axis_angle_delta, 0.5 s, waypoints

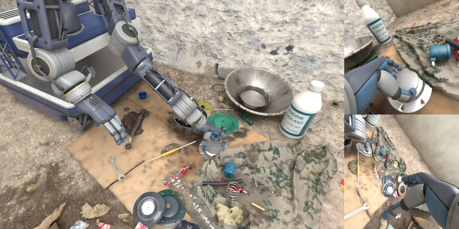R 600 -360 259, 0 0 -100, 100 0 0, 81, tips 13 -10 103, 18 89 104, 3 90 105, -11 90 102. L 839 -91 23, 29 -29 -91, -71 -70 0, 39, tips 15 -5 102, 13 -77 102, 5 -37 55, -8 -36 48. Camera 943 -597 657, -37 63 -68, 87 49 -2

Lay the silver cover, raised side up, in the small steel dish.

right position: 0.0 0.0 0.0; rotation: -0.36 -0.93 -0.05 0.1
left position: -0.8 1.6 -0.2; rotation: 0.89 -0.06 0.45 0.3; gripper: 2.4; thumb: -0.1 -1.5 -0.2; index: 0.1 1.8 -0.2; middle: 0.0 0.0 -0.1; ring: 0.0 0.0 -0.1
